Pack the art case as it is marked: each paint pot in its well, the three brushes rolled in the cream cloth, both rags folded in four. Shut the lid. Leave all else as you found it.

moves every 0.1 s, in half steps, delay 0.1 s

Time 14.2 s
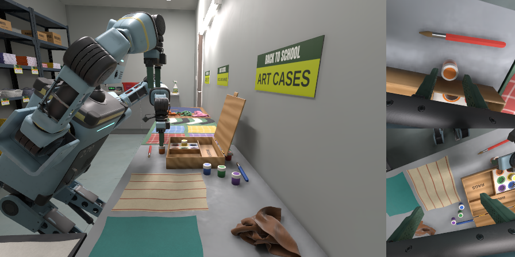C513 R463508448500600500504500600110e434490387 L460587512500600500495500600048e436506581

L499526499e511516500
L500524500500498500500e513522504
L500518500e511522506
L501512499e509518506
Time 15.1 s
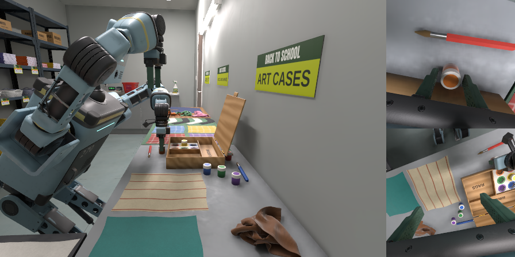C513 R463508448500600500504500600110e434490387 L460594512500600500494500600048e440512582

L500500500
L500500500500500500497
hold
L500500500500500500497
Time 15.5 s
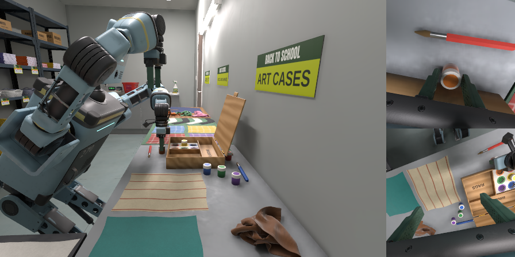C513 R463508448500600500504500600110e434490387 L460594512500600500494500600042e440511582

hold
L500500500500500500497
hold
L500500500500500500497
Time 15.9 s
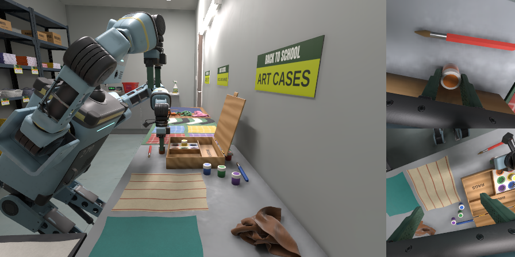C513 R463508448500600500504500600110e434490387 L460594512500600500494500600036e440511582

hold
L500500500500500500497
hold
L500500500500500500497
hold
L500500500500500500497
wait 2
L500486500
L500468500
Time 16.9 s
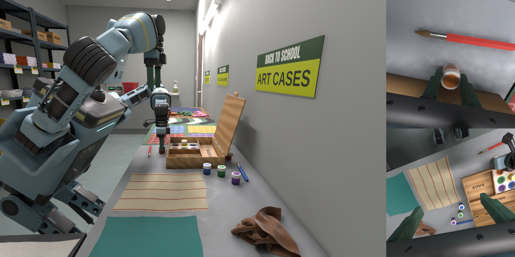C513 R463508448500600500504500600110e434490387 L460594512500600500494500600034e440512582

L500444500
L500430500
L506428503
L516438507e483488509
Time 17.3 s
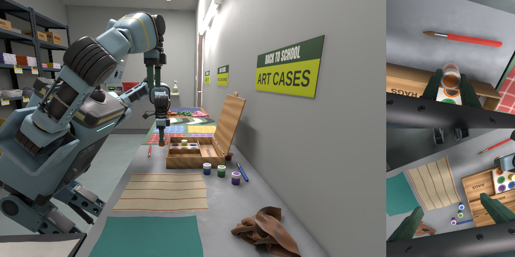C513 R463508448500600500504500600110e434490387 L460581512500600500494500600034e436507583

L538460515e494504509
L558484521500502500500
L565500522
L561514521
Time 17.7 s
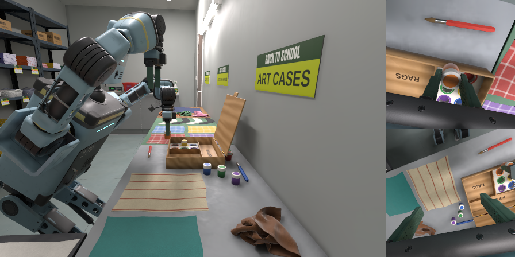C513 R463508448500600500504500600110e434490387 L469573516500600500495500600034e434506584

L541536515
L523554508
L509550503
L501538501
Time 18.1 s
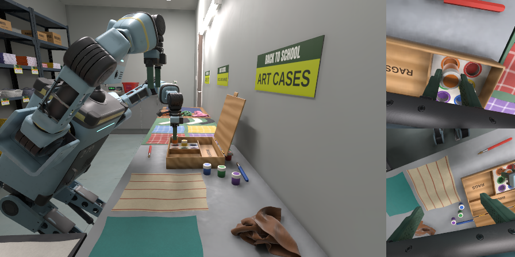C513 R463508448500600500504500600110e433490387 L477582518500600500495500600034e438510583

L500520500
hold
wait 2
L500502500
L500506500
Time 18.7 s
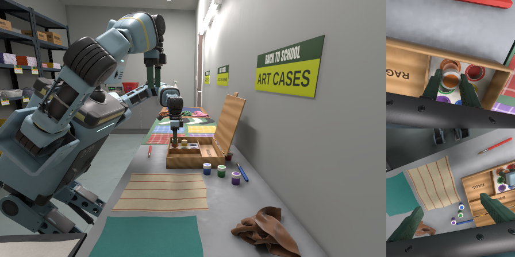C513 R463508448500600500504500600110e434490387 L477586518500600500495500600034e439512583

L499510499
L500510497
L501510499
L500510500
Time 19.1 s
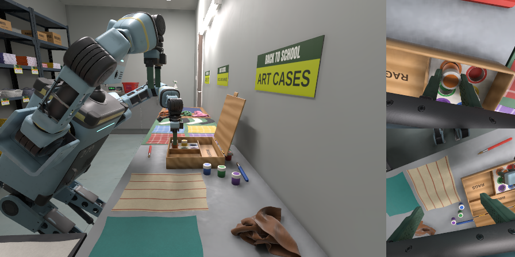C513 R463508448500600500504500600110e434490387 L477588518500600500495500600034e440512583

L500508500
L500508500
L500508500
L500508500e503510506
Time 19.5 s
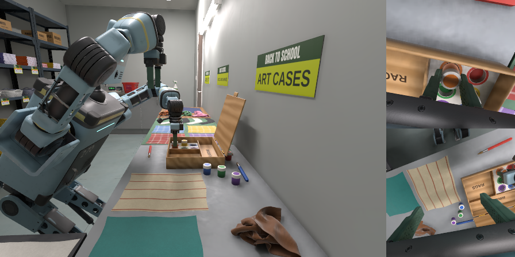C513 R463508448500600500504500600110e434490387 L477590518500600500495500600034e440513583

L500508500
L500508500
L500508500
L500506500
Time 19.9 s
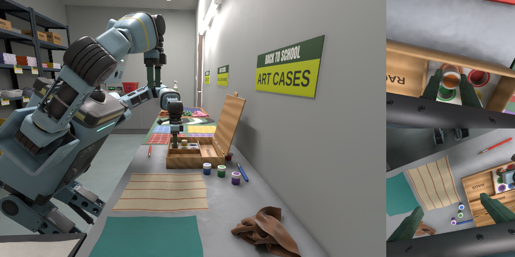C513 R463509448500600500504500600110e434490387 L477592518500600500495500600034e441515583

L500506500
L500506500
hold
L500500500
hold
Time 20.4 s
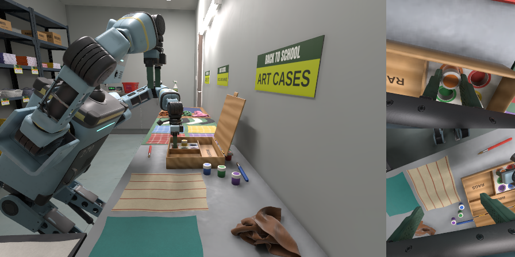C513 R463508448500600500504500600110e434490387 L477592518500600500495500600034e441515583

hold
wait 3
L500500500500500500512
hold
hold
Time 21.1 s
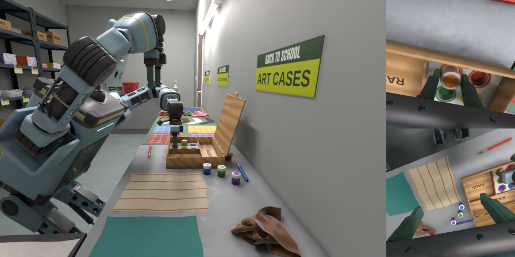C513 R463508448500600500504500600110e434490387 L477592518500600500495500600045e441515583

hold
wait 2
L500488500
L500472500
L500450500
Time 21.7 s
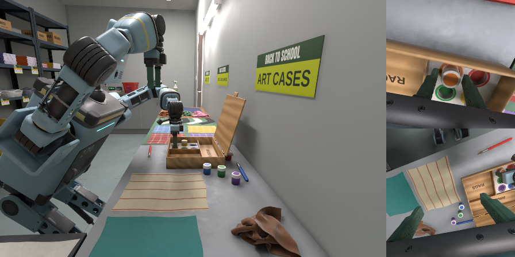C513 R463508448500600500504500600110e434490387 L477591518500600500495500600046e441514583

L500434500
L500426500
L499428501
L499446501
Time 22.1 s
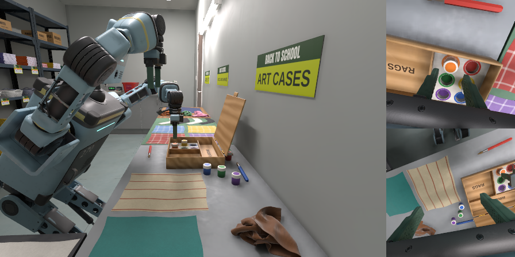C513 R463508448500600500504500600110e434490387 L477576518500600500495500600046e437509583

L500466500
L501484499
hold
L500500500
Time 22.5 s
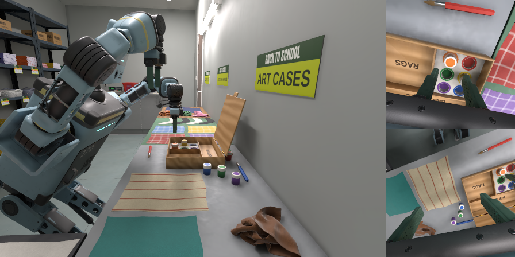C513 R463508448500600500504500600110e434490387 L477569518500600500495500600046e435506583

Le501506504
hold
hold
R496512496500500503500
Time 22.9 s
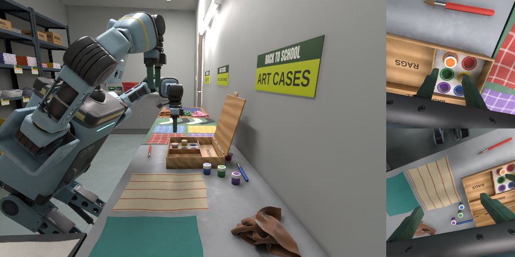C513 R463508448500600500504500600110e433490387 L477569518500600500495500600046e436506583

R489526492500498506500
R483544486500496508500
R477560480499494513500
R473570476499494516500e509534456
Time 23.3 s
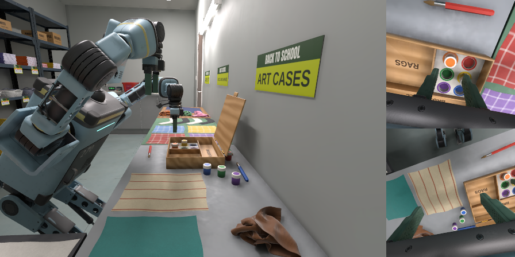C513 R460516446495600500502500600110e435493383 L477569518500600500495500600046e436506583

R471574475500494517500e508536455
R470574476500494517500e508540457
R470574476500494517500e507540462
R464570476499494516500
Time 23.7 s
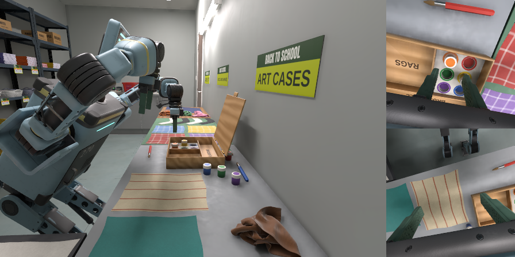C513 R453532441482598499497500600110e437501373 L477570518500600500495500600046e436506583

R456562479500492514500
R446552481500490514500
R435544481499490513500e493520470
R430540482497490511500e490514473
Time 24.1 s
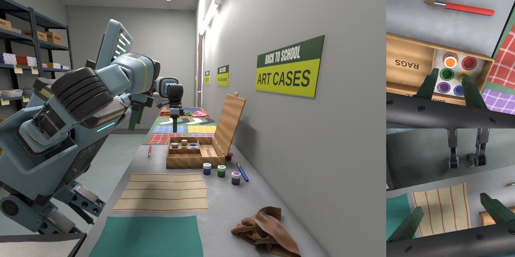C513 R442545436472596497490500600110e438509365 L477569518500600500495500600046e436507583

R428540482497488511500e491514477
R428540482499488513500e493516479
R428538482499488513500e496518482
R430536482499490513500e496516484
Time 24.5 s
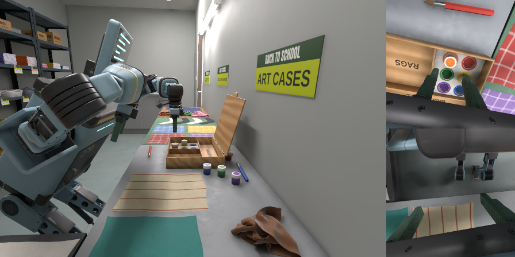C513 R426554432464593493482501598110e435512360 L477569518500600500495500600046e436506583

R436532485499490510500
R452526489499492507500
R467516493500496506500
R486508497
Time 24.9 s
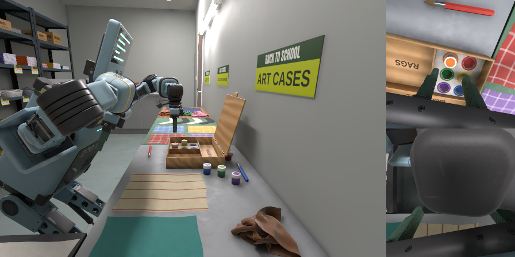C513 R414561428459590489475500597110e435515357 L477569518500600500495500600046e436506583

hold
hold
hold
R501506490
R504512479499498501500
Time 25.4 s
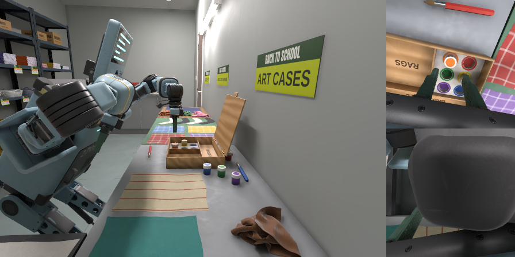C513 R413561428458590490475500597110e435516357 L477570518500600500495500600046e436506583

R508522463
R509530450e468528455
R509534442e460534450
R511536440499500501500e458536451
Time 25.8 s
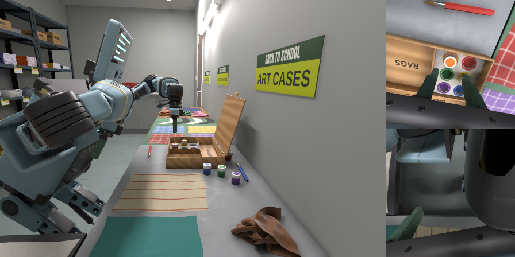C513 R414566421457590489474500597110e431521350 L477570518500600500495500600046e436506583

R512536439
R512536439 L500500500
R511536440499500501500
R511532446
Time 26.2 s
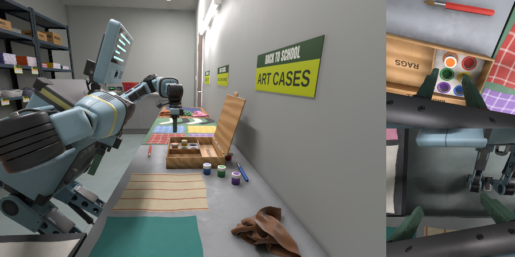C513 R417574407457589489474500597110e421530339 L477569518500600500495500600046e436506583

R508524460
R505516474
R501508487
R501502496
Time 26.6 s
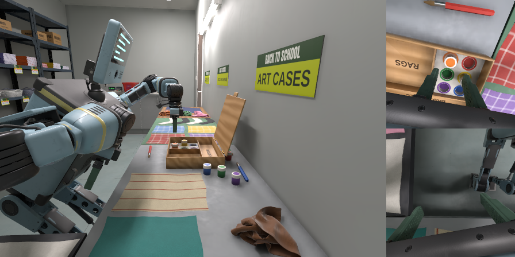C513 R419580398456589488474500597110e413536334 L477570518500600500495500600046e436506583

hold
hold
hold
hold
L500498506500498500500
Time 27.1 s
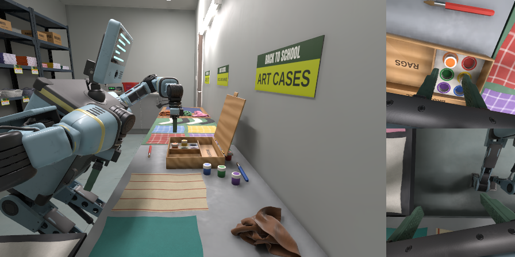C513 R419580398456589488474500597110e413537333 L477570518500600500495500600046e436506583

L502496510500498497500
L502494516500496497500
L503492520503496497500e487492507
L505490524503494497500e483486506
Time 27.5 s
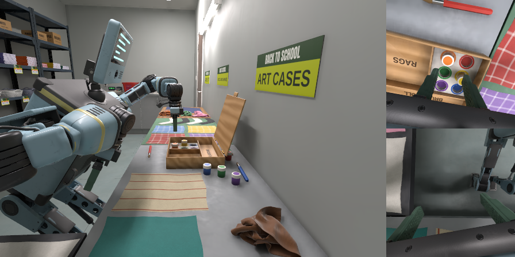C513 R419580398456589488474500597110e413537333 L478568521502600500493500600046e434507585

L503488528503494497500e479488510
L502488535504492496500e476492516
L503486540503490494500e472490517
L503484542503490494500e469488517
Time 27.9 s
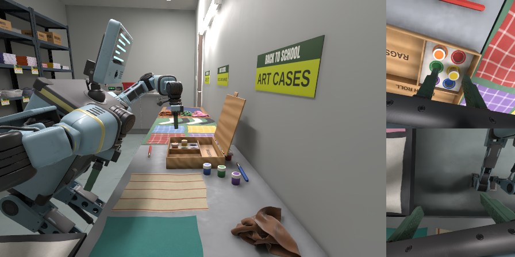C513 R419580398456589488474500597110e413537333 L478566528505600503487497599046e430504587

L499482547504490496500e468490519
L496482550506490494500e463492520
L496482552504488493500e459492522
L495480554501486493500e456494525
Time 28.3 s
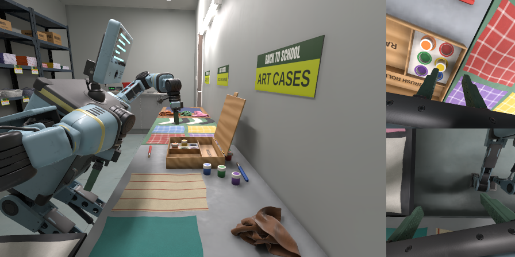C513 R419580398456589488474500597110e413537333 L478561540509599507478495597046e420502592

L492480557500486494500e455498526
L489484557501486496500e454500525
L488484558500486494500e451504525
L484486557499486493500e449508526
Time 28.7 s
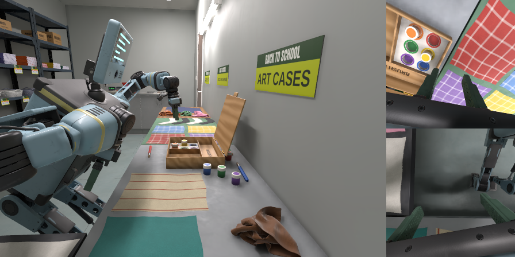C513 R419580398456589488474500597110e413537333 L476558551512599508468496595046e412502597

L482488555497486494500e451512527
L481492554496486496500e452516526
L479496550496488496500e454522525
L476498547496488496500e455526526
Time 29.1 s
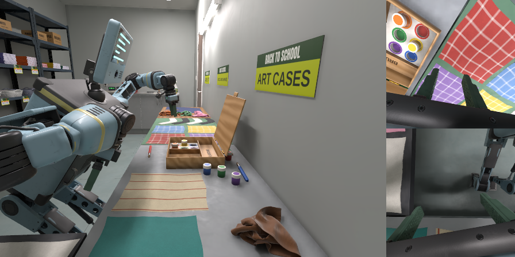C513 R419580398456589488474500597110e413537333 L472556563516599506459501591046e401504603

L476502541493490496500e456530525
L478506537491492497500e461534523
L481512531491492497500e466540523
L482514524489494497500e471542522
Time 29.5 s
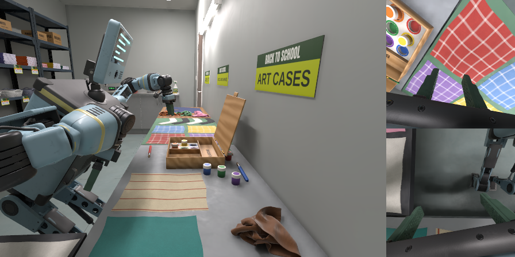C513 R419580398456589488474500597110e413537333 L467556572519598502452508587046e391512609

L483516517489496497500e473544519
L485518510490498499500e480546517
L487520502490500499500e487548516
L491520497489504497500
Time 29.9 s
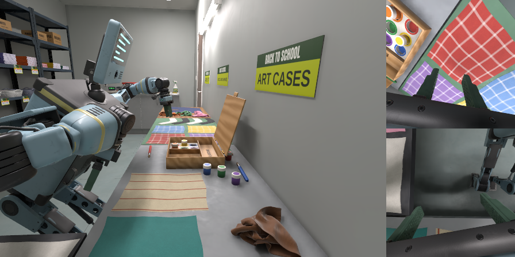C513 R419580398456589488474500597110e413537333 L463560576521598494450516585046e385522613

L496520490489506497500e499552513
L497520483490506499500e507548510
R500500500 L500518477490508499500e513546507
L505516472491512497500e521542504
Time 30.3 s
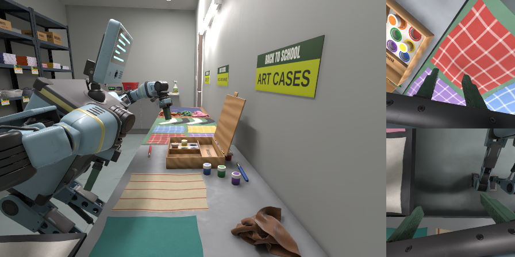C513 R419580398456589488474500597110e413537333 L462564573522596485454524585046e385533616

L507514467491514497500e527542504
L507512465494514497500
L508506460496516496500
L508506457497516497500e538530495
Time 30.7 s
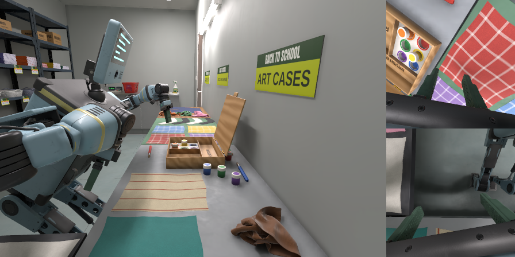C513 R419580398456589488474500597110e413537333 L464567565522595477464530588046e390542617

L509502456499516499500
L508500455500518497500e545522494
L508498455501518496500
L507494459503518494500e535496493
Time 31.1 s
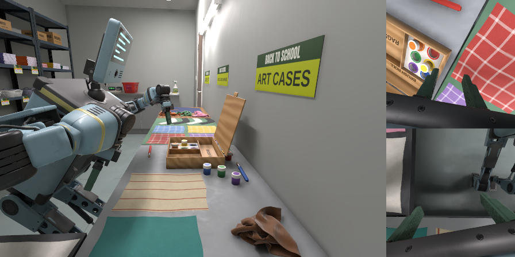C513 R419580398456589488474500597110e413536333 L466568556521594474477531592046e400549615

L507494459506518494500e532482493
L505490460507518493500e535484490
L504490462508516494500e537486488
L504492465507516496500e535484487
